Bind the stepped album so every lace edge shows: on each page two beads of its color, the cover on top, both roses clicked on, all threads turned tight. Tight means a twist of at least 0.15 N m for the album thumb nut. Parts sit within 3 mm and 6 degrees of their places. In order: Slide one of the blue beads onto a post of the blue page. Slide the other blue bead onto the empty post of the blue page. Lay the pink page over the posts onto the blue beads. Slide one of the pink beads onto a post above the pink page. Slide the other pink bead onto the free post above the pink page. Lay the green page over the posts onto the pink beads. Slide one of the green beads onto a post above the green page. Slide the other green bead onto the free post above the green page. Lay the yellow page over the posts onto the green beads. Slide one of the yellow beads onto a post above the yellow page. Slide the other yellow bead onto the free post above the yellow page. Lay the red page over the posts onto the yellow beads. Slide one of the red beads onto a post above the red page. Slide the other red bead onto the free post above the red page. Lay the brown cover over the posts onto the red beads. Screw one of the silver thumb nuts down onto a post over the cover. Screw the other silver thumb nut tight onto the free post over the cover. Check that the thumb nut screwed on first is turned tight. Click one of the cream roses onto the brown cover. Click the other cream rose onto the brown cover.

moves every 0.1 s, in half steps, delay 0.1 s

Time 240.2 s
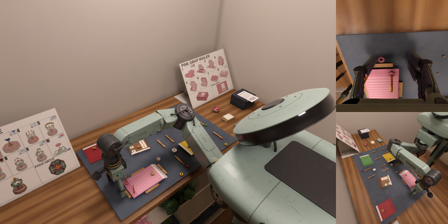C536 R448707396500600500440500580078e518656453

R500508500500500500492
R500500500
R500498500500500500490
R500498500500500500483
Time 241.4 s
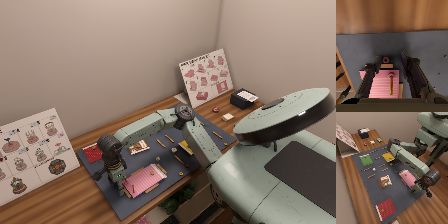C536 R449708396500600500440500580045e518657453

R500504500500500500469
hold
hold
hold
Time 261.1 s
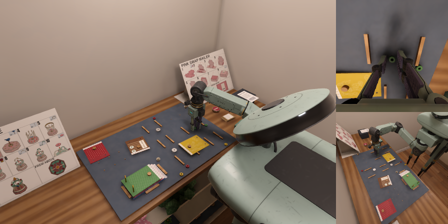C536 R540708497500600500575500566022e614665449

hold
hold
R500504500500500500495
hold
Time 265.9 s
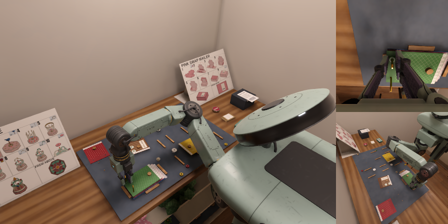C536 R456702402500600500575500566019e526656457

hold
hold
R501488501
R501474501500498500496
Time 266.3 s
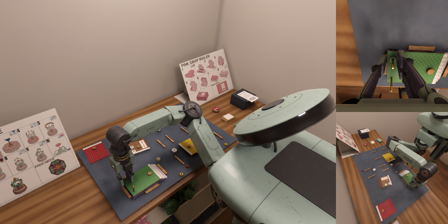C536 R456701402500600500575500566026e526655457

R503450503
R512436511500498500500
R536450535500496500500
R559476559500496500500e568512532
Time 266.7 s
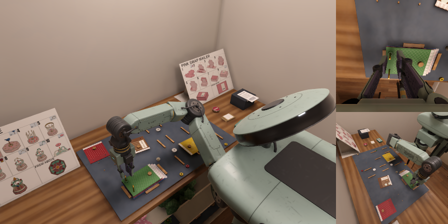C536 R459691404500600500574500568022e528652456

R570494572500496500500e581526539
R576502574500494500500e587530536
R574508573501494499500
R573510574501494499500e598516517
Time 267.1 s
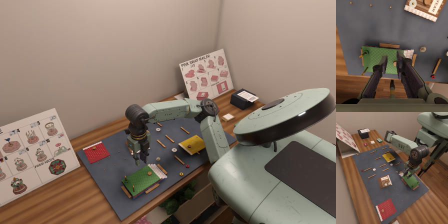C536 R474689419499600500571501570022e545656463

R574510573500494497500e605506506
R573510572500496497500e607498498
R574510573501496499500e609500491
R574510573500494500500e604498481
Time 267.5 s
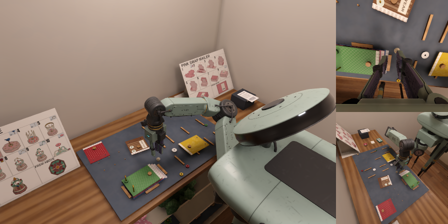C536 R492692437500600500568500573022e573659465

R574510573500494500500e599502477
R574510573501494499500e594498472
R573512572501494499500e583500468
R573510574500494497500e576508469
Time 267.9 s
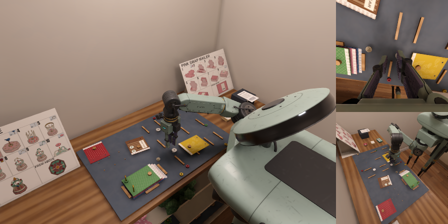C536 R506694451499600500565500576022e590659461

R573510574500494497500e571502464
R574510573501494499500e564506466
R573510572e561502463
R574512573500494500500e553496462
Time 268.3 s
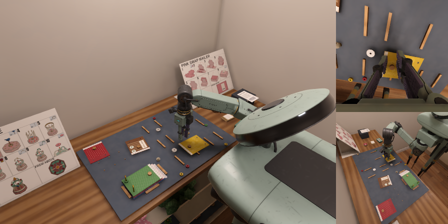C536 R522696467500600500561500579022e606660454

R574510573501494499500
R573510574501494499500
R573510574e531496472
R573510572500496500500e526488472
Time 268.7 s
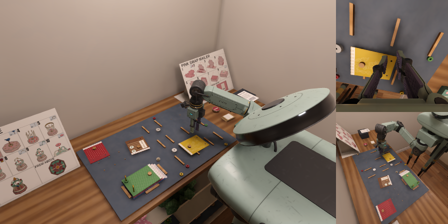C536 R538699484500600499558501581022e616663448

R574508573503494500500
R567510569
R556508557501496499500
R545506543
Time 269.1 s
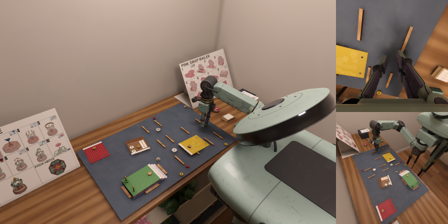C536 R554701499500600500556500583022e621663443

R522504523
hold
hold
hold
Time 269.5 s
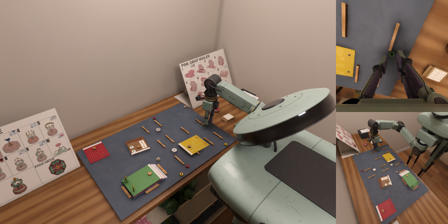C536 R558701503500600500555500584022e621664443

hold
hold
R499498501
hold
hold
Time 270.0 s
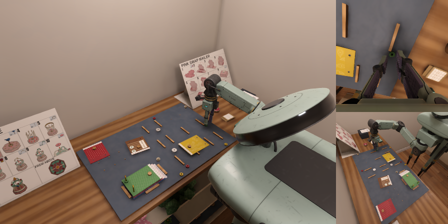C536 R558701503500600500555500584022e621664444

hold
R500516500
R499532499e505500494
R500534500e507492490
R500524500e505492491
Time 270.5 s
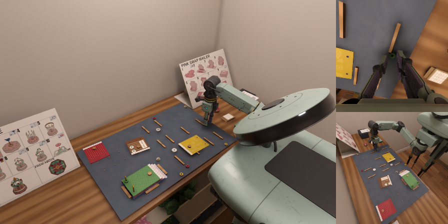C536 R557705503500600500555500584022e621664443

R500516500e503494494
R500508500e503500497
R500504500500500500491
hold
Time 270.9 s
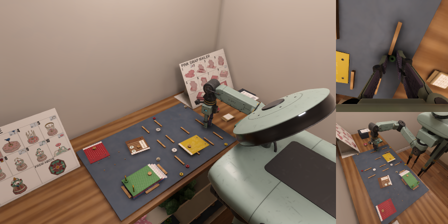C536 R557708503500600500555500584022e622663442

hold
hold
R501504501500500500495
hold
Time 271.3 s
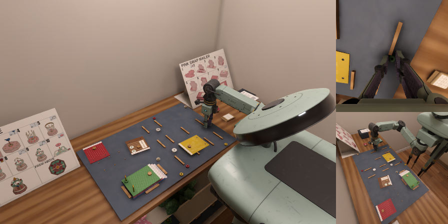C536 R557708503500600500555500584016e622663442

hold
hold
R501486501
R498470496
R480464474
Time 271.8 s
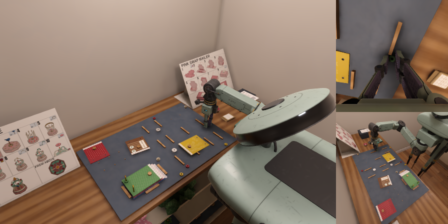C536 R558707503500600500555500584015e622663442

R459466450500502500500
R444472430500504500500
R435476420
R434480415499504501500
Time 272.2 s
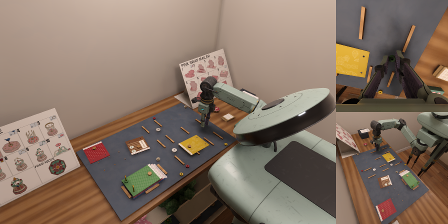C536 R550700493500600501556499583015e621658441

R432482414e482490511
R431484415497504500500e477500522
R432484417497504500500e470490521
R431482413499504501500e464492527
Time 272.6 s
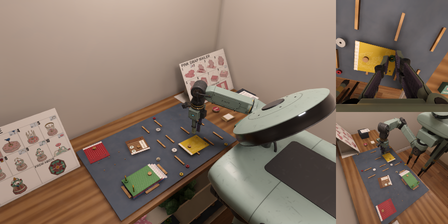C536 R536696475500600501558499581015e617654442

R432482414499504501500e459498533
R432482417499504501500e452482526
R432482417499504501500e447470519
R432482414499504501500e435482530
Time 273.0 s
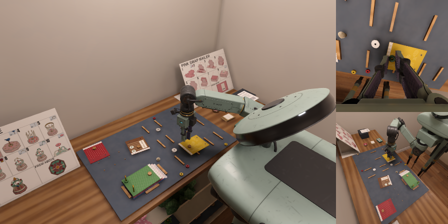C536 R521692457500600501561499580015e608651447

R431484415499504501500e427488533
R431488415497504500500e417492538
R432488414497504500500e407498540
R431490413499504501500e398500535
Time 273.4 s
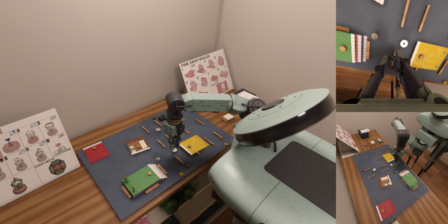C536 R506688438500600500563499578015e593647454

R431494413499504501500e391502528
R431496413499504501500e382504523
R431500415500504500500e379502514
R431500415499504501500e376508506
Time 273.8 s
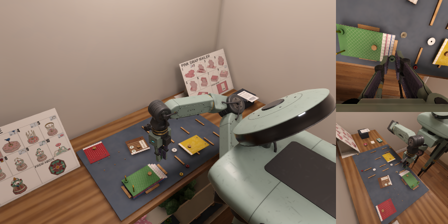C536 R491687419500600500565500576015e569647460

R431500413499504501500e374512496
R432500414e380506483
R435500420499502501500e388506474
R446500432500502503500e405512476
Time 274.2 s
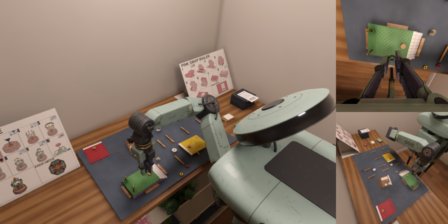C536 R477687400501600500567499574015e541648458

R458502448500502503500e431504475
R476500473499502501500e468498485
R494500492e493500496
R500500500
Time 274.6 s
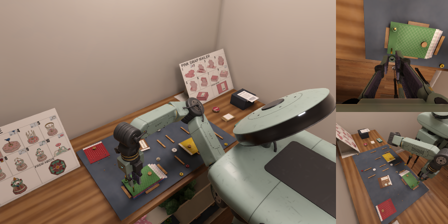C536 R468687388500600500569500573015e526648453

hold
R499502501
R496514504
R493524507
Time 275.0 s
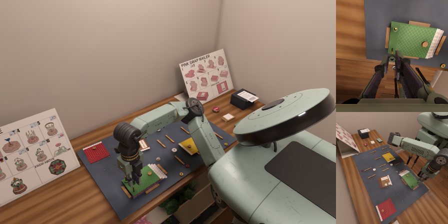C536 R468687389500600500569500573015e526649454

R496522504
R499516501
R500514500
R500520500
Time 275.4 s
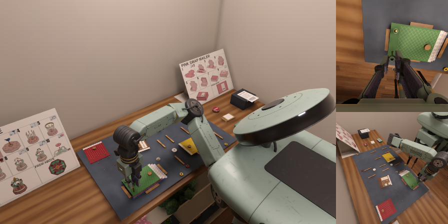C536 R467691389500600500569500573015e526651455

R500540500
R500556500
R500546500
R500522500500500500510
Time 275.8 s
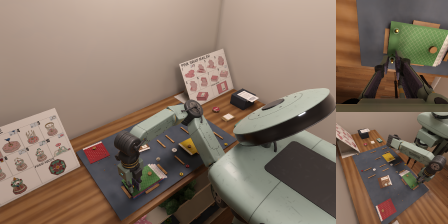C536 R467699389500600500569500573015e526653456

hold
R500500500
hold
hold
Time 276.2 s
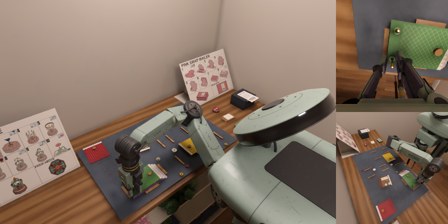C536 R467702389500600500569500573025e526654456

hold
R501496501
R501486501500500500504
R500458500
R503432503499502501500e505478491
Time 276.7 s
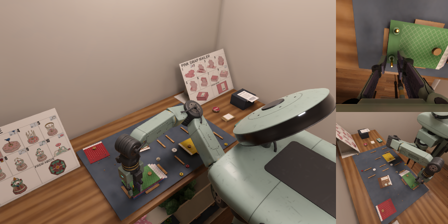C536 R467701390500600500569500573026e526654456

R518424519499504501500e526480502
R537436542499504501500e549490515
R555468561499504501500e572510531
R566496573499504501500e588530540
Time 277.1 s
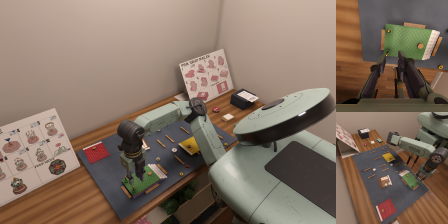C536 R472685396498600499570502571029e536651459

R572512579499504501500e595544541
R573516580500504500500e610530530
R572518579500504500500e620518517
R573520577499504501500e628514502
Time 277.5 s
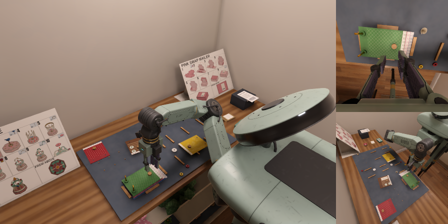C536 R485687410497600498572504569029e553657465

R570520575497504500500e628514493
R572518576499504499500e626506480
R570518577500504500500e624502467
R570518577499504501500e617506460
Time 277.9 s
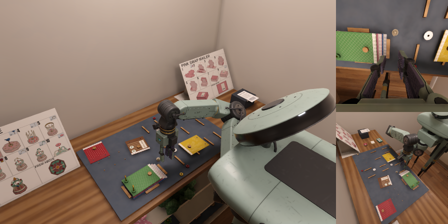C536 R501691427496600496574506567029e582660464

R572518579499504501500e608504452
R570518577500504500500e596510454
R572518576500504500500e584506449
R567518575500504500500e570508453
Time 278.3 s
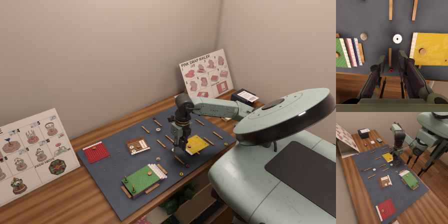C536 R517695444494600495576508564029e606662455

R557514562e556494453
R542510546500502500500e538492464
R524506524e519496482
R507502507e504500496
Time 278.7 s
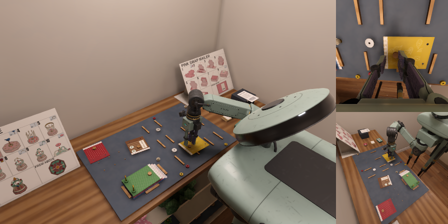C536 R529698458493600494577509563029e618662445

hold
hold
R497516500
R497532497
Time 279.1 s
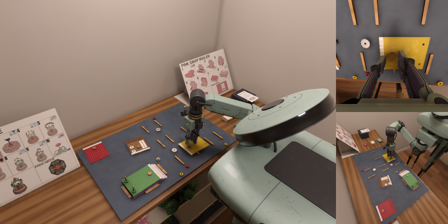C536 R530699459493600495578508563029e619663445

R497532497
R499524499
R499516499
R499508499
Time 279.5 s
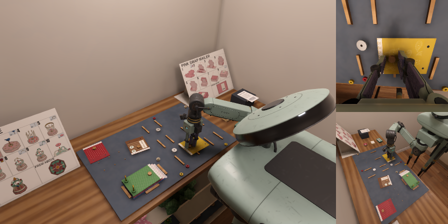C536 R529705458494600495578508563029e620665445

R499506499499500501490
R499506499499500501490
R499506499499500501490
R499506499500500500490
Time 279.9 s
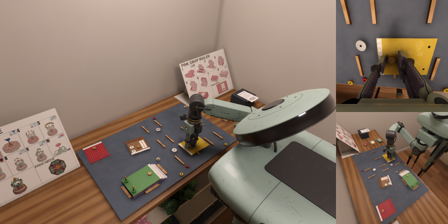C536 R530705458493600495578509562026e620665445

R499506499500500500490
R500506500500500500493
hold
hold
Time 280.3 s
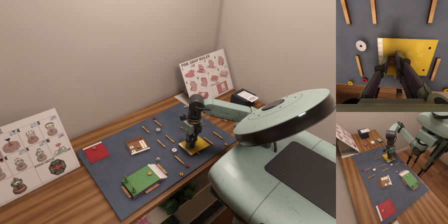C536 R529705458494600495578508563016e619665445

R500506500499500501490
hold
hold
R499490499
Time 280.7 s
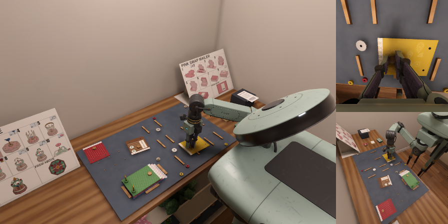C536 R529705458493600494577509563015e620666445

R497476497500498500500
R494472492500484500500
R487476485503470500500
R481482483503464500500
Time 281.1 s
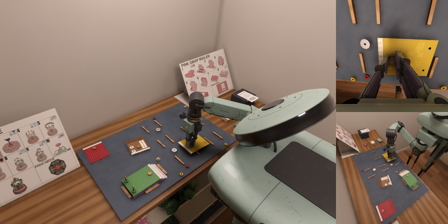C536 R528701457493600494572509569015e617664447

R479486481503462500500
R479490481503462503500e481498515
R479492481503462503500e487478502
R481492483501462501500e485478502
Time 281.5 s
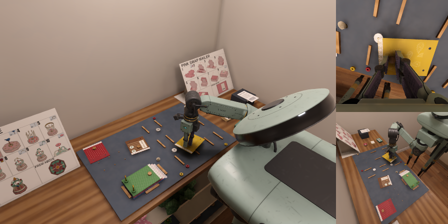C536 R524698453494600495549507587015e613662449

R482492484501464501500
R481492483501462501500
R482492481503462500500
R484492482503464500500
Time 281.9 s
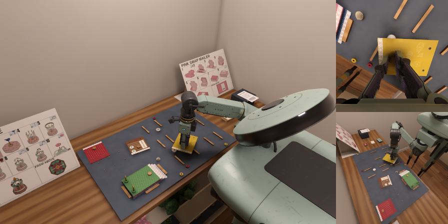C536 R520696450495600495526506596015e610662452

R482494484503462503500
R482494484501462501500e483482504
R482494484503464500500e486472498
R482494484503464500500e480486507
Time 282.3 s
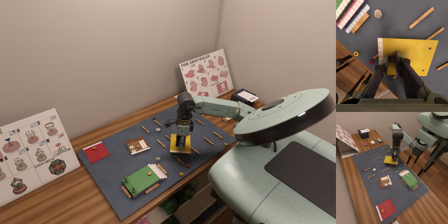C536 R516694446496600496495504600015e604659454

R482494484501462501500e477506517
R484494485501462501500
R484494485501464501500
R482494484501462501500
